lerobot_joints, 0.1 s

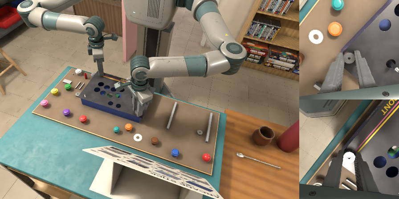R joints 76 35 -82 128 -100 97 151, 454 -119 87, 0 0 -100, 86 52 0, 24. L joints 85 33 -91 98 -95 87 -152, 620 150 88, 0 0 -100, -61 -79 0, 24. Torso joints 715. Base. Camera 1128 320 825, -62 -15 -77, -32 94 8
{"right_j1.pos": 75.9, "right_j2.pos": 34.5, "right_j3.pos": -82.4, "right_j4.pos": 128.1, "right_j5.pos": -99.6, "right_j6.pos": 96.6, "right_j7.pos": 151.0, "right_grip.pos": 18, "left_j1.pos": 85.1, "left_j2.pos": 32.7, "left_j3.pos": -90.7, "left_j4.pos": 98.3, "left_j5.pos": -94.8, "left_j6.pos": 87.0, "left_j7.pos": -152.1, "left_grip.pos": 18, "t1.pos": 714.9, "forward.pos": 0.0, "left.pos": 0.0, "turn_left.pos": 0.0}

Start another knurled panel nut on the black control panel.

{"right_j1.pos": 74.9, "right_j2.pos": 34.4, "right_j3.pos": -81.3, "right_j4.pos": 128.1, "right_j5.pos": -99.9, "right_j6.pos": 97.5, "right_j7.pos": 165.9, "right_grip.pos": 11, "left_j1.pos": 85.2, "left_j2.pos": 32.6, "left_j3.pos": -91.0, "left_j4.pos": 98.3, "left_j5.pos": -94.7, "left_j6.pos": 86.7, "left_j7.pos": -167.3, "left_grip.pos": 11, "t1.pos": 714.6, "forward.pos": 0.0, "left.pos": 0.2, "turn_left.pos": 0.0}
